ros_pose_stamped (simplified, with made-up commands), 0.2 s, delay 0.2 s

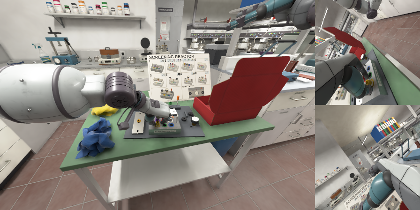R 650 -363 452, 78 57 -26, 62 -75 24, 119, tips 21 -14 152, 30 130 154, 6 130 155. L 634 -90 70, 41 -5 -91, 2 100 -5, 9, tips 21 -37 153, 23 -80 155, 9 -54 91. Camera 265 -17 404, 83 -16 -54, -19 -98 0
right_pose: {position: {x: 0.6502, y: -0.3626, z: 0.4523}, orientation: {x: -0.719, y: -0.338, z: -0.597, w: 0.115}}
right_gripper: {position: 0.1190}
right_thumb: {thumb_x: 0.0213, thumb_y: -0.0136, thumb_z: 0.1519}
right_index: {index_x: 0.0299, index_y: 0.1296, index_z: 0.1536}
right_middle: {middle_x: 0.0057, middle_y: 0.1303, middle_z: 0.1545}
left_pose: {position: {x: 0.6337, y: -0.0897, z: 0.0696}, orientation: {x: 0.006, y: 0.977, z: -0.026, w: 0.212}}
left_gripper: {position: 0.0094}
left_thumb: {thumb_x: 0.0213, thumb_y: -0.0370, thumb_z: 0.1533}
left_index: {index_x: 0.0232, index_y: -0.0796, index_z: 0.1546}
left_middle: {middle_x: 0.0090, middle_y: -0.0539, middle_z: 0.0910}

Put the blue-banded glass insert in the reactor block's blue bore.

right_pose: {position: {x: 0.6501, y: -0.3626, z: 0.4524}, orientation: {x: -0.718, y: -0.338, z: -0.597, w: 0.116}}
left_pose: {position: {x: 0.6337, y: -0.0897, z: 0.0881}, orientation: {x: 0.006, y: 0.977, z: -0.026, w: 0.212}}
left_gripper: {position: 0.0093}
left_thumb: {thumb_x: 0.0211, thumb_y: -0.0369, thumb_z: 0.1533}
left_index: {index_x: 0.0233, index_y: -0.0786, index_z: 0.1546}
left_middle: {middle_x: 0.0080, middle_y: -0.0539, middle_z: 0.0931}
